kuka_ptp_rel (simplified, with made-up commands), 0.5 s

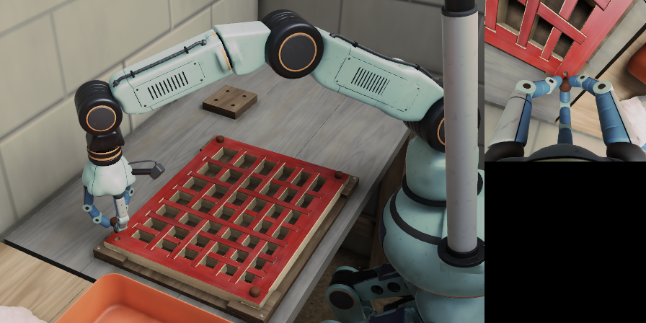R joints -34 44 54 -7 72 -44, 521 359 81, 0 0 -100, 17 99 0, 13, tips 0 -14 146, 12 7 146, -13 7 146. Torso joints 166. Base. Camera -2 1186 889, 25 -78 -58, -95 -31 0

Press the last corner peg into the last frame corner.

PTP_REL {A1 0.06, A2 0.29, A3 0.44, A4 -0.02, A5 -0.73, A6 0.03}
GRIP(0.0)
SET_index({index_x 1.0, index_y -0.9, index_z 1.0})
SET_middle({middle_x 0.0, middle_y -1.0, middle_z -0.1})
